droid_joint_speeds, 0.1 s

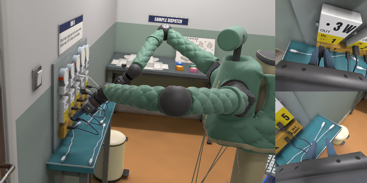R joints 119 47 -126 127 56 -88 -59, 722 -283 905, 55 -44 -71, -63 -78 -1, 28. L joints 112 52 -119 113 52 -56 -104, 862 264 917, 71 0 -70, -2 -100 -1, 17. Torso joints 524. Base. Camera 525 1734 1591, 3 -94 -33, -100 -6 8

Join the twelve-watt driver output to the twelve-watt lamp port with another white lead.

[-0.07, 0.10, 0.11, 0.00, -0.01, -0.05, -0.08, 0.74, 0.00, 0.00, 0.00, 0.00, 0.00, 0.00, 0.00, 1.00, 0.001, 0.000, 0.000, 0.00]
